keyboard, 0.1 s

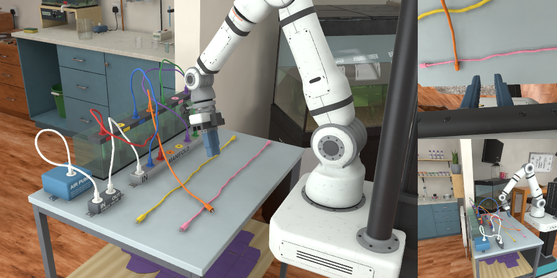R 25 552 1111, 21 91 -35, 60 16 78, 22. Camera 671, 1 42 91, 100 -2 0

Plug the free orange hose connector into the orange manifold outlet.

> a4 f11 s19 k1 e2 l3
